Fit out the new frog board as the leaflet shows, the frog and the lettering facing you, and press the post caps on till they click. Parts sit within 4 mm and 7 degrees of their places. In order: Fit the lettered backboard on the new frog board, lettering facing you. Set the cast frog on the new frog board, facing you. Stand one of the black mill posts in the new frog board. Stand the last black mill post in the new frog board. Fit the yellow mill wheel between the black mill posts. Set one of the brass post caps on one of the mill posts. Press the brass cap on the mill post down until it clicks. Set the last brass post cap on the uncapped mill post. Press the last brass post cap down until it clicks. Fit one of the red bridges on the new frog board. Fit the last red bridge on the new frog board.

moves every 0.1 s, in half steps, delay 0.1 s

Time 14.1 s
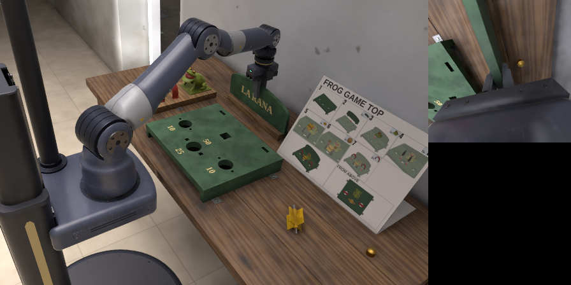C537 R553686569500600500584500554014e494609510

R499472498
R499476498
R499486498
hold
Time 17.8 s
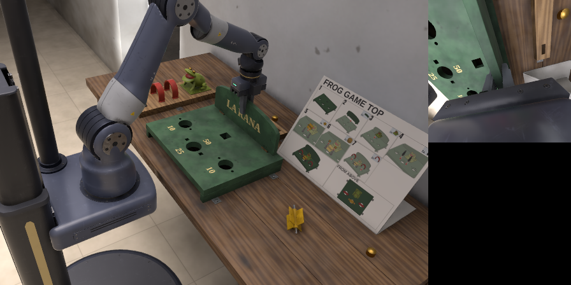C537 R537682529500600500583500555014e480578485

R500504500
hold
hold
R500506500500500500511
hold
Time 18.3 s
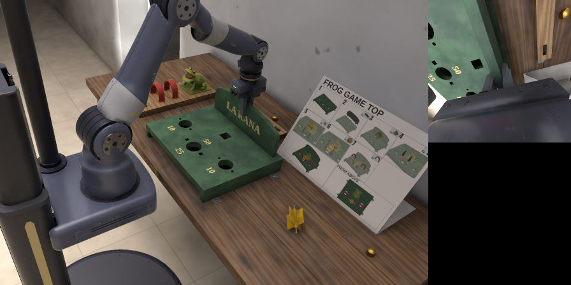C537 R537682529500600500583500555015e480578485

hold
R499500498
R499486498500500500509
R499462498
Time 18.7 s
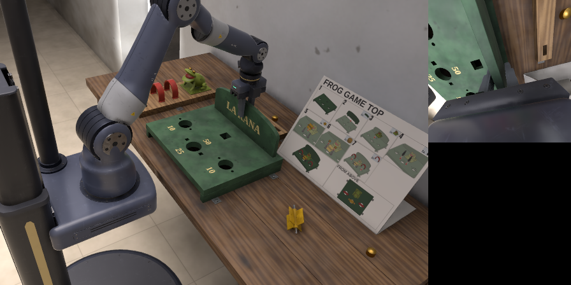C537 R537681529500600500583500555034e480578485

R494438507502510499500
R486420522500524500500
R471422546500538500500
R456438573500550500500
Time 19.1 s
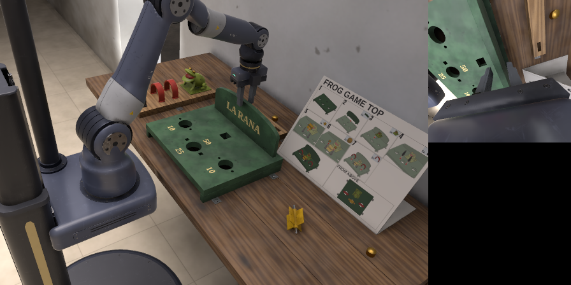C537 R535667532500600500589500545034e474574483

R445460591500554500540
R440480600501552502540
R437496603501552502540
R438506601500550500540
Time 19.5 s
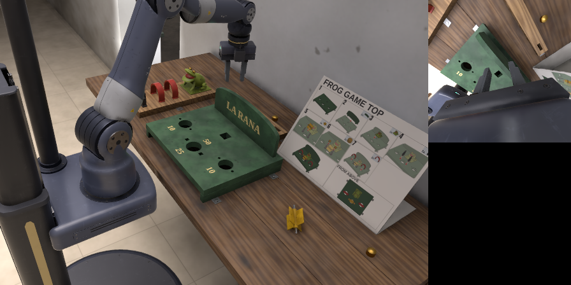C537 R523659552500600500600500507050e470577492

R438514601500548500532
R439518603503550501500
R442524599503548501500
R440528600500548500500
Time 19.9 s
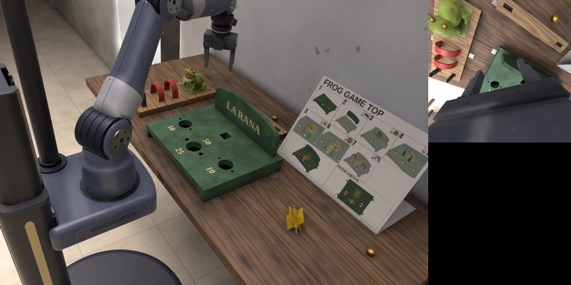C537 R510662575500600500595500470086e468585506

R440532600500550500500
R442536599502550499500
R446540593503552501500
R448544588503554501500
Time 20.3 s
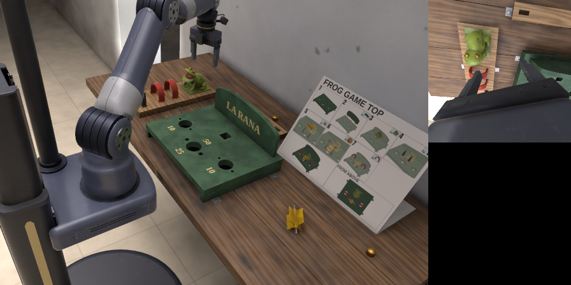C537 R496670599500600499575500434086e465599521

R460544567502546499500
R477540537502532499500
R493526514503518501500
R499510503
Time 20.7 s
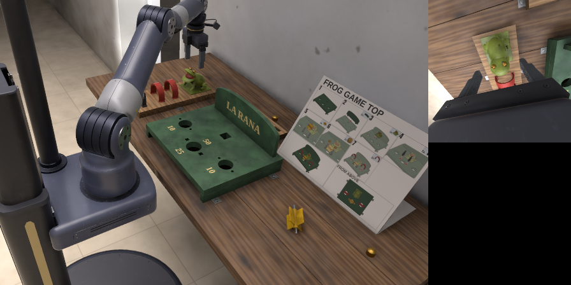C537 R490678609500600500555500417086e463610529

R499502498500502500500
R501500497
hold
hold
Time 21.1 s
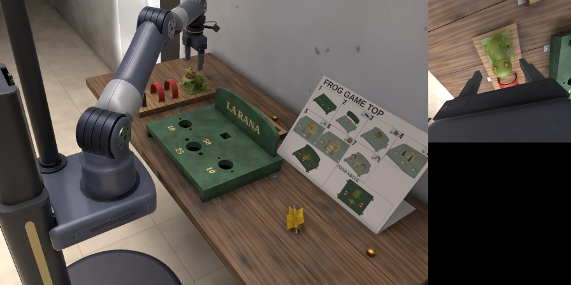C537 R491678609500600500555500416086e463610529

hold
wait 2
R500500496
hold
hold
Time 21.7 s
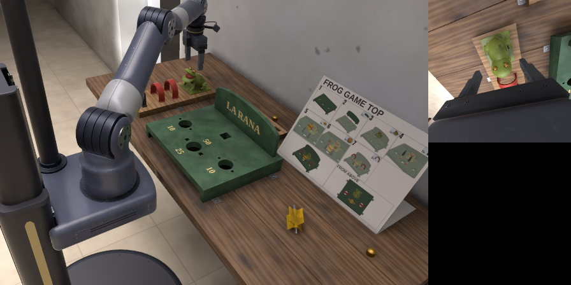C537 R491678609500600500555500416086e463610529

hold
R500520500500500500494
R503538501501498502500
R503548501
R502548499
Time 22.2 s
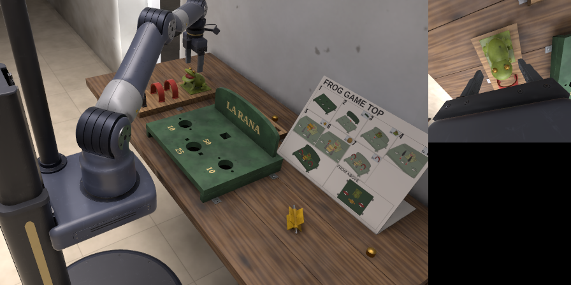C537 R491683609499600500555500417080e464612530

R499548498
R499546498
R499544498
R500536500500500500460
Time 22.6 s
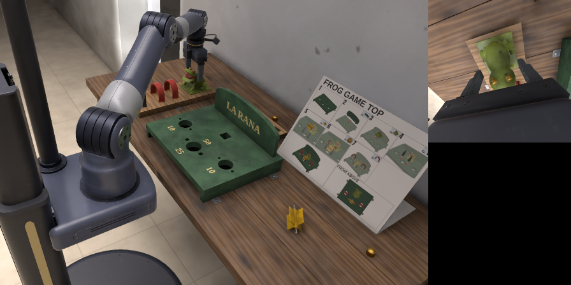C537 R491695609499600500555500417080e465615531

R502522499500500500460
R501508497500500500460
R499500498500500500460
R499500498500500500460
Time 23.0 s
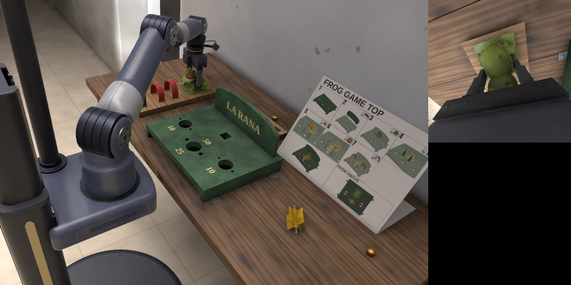C537 R491697609499600500555500417056e465616532

R499500498500500500490
R499496498500500500490
R499468498500500500490
R498436495
R490410474
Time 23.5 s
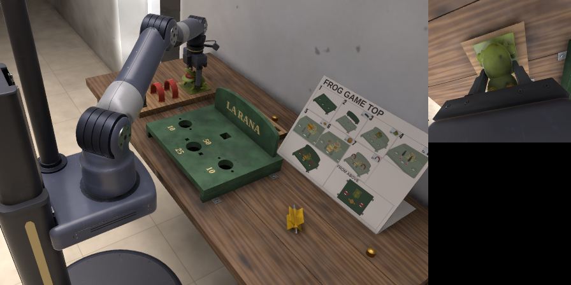C537 R491694609499600499555500417055e464614531

R481404445
R477416411
R477438387
R486460377
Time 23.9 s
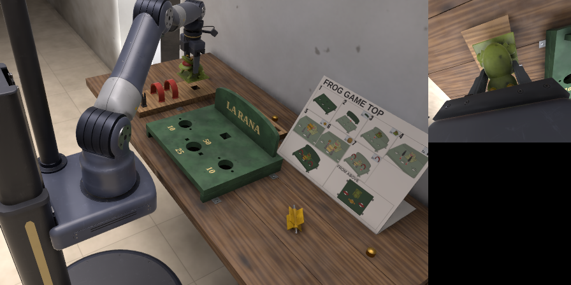C537 R487677596499600500556500417055e460591516

R495472373
R506480370
R518486371
R530492374
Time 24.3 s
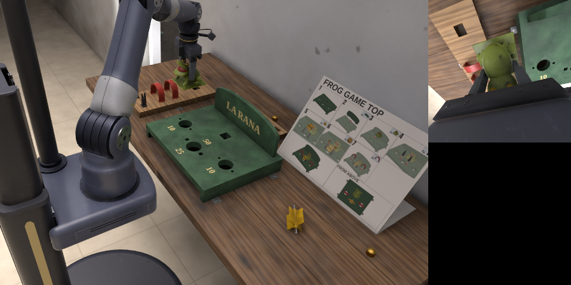C537 R486672568499600500555501417055e457574496

R539498379
R552502382499502498500
R563506388
R574510393
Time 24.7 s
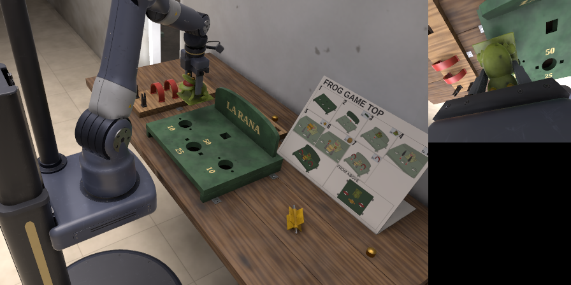C537 R495673543500600500555500416055e457568481

R581514404
R584518415
R584524429
R563530451
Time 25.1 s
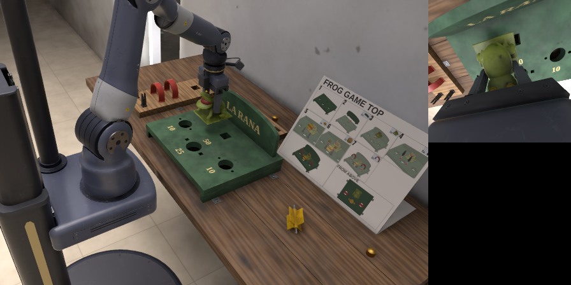C537 R515678521499600500555500416055e464568475

R538530476
R516518493
hold
hold
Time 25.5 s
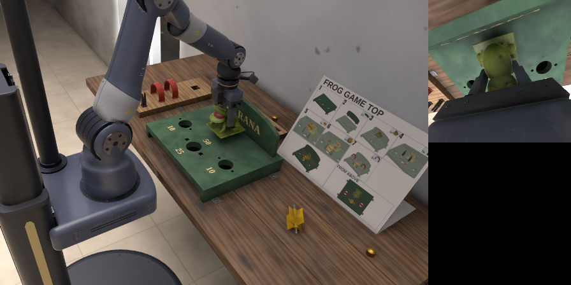C537 R520682517500600500555500416055e468570477

hold
hold
hold
R498498501
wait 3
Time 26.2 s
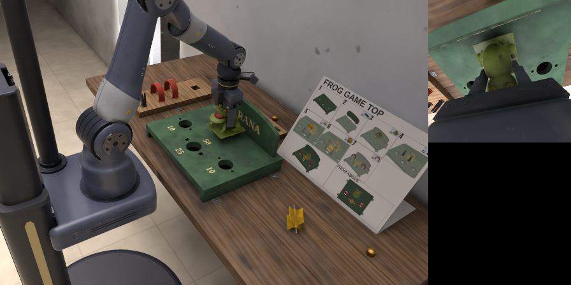C537 R520682518500600500555500416055e468570477

R502504499502498499500
R504514498
R502516499
R500510500
R500510500
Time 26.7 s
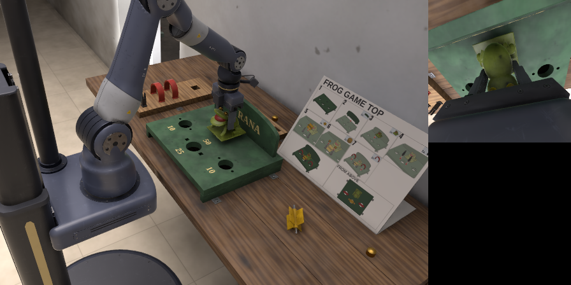C537 R520686518500600500555500417055e470571478

R499514498
R500520500
R500518500
hold
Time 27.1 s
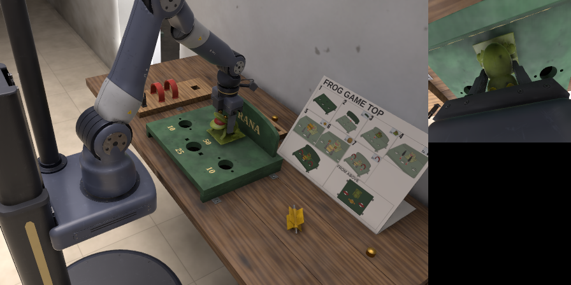C537 R520690518500600500555500417055e472572480

R499500498
hold
hold
R500504500500500500511
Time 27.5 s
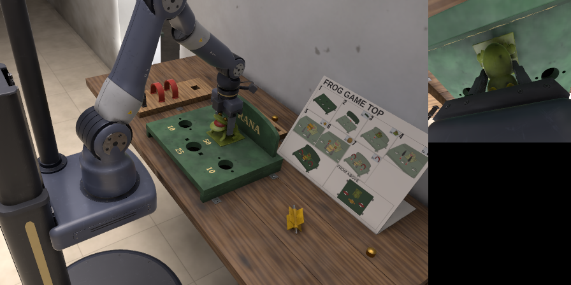C537 R520691518500600500555500417056e472572480

hold
hold
hold
R499484498500500500512
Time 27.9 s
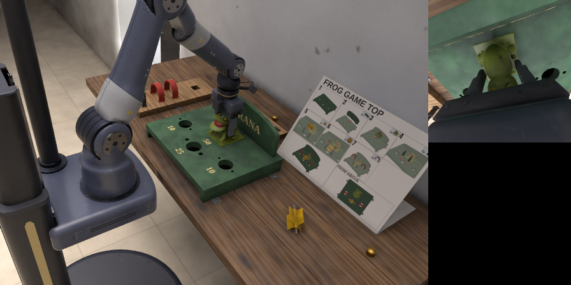C537 R520691518500600500555500417071e473573480

R499454498
R497426499
R493404503
R483394510
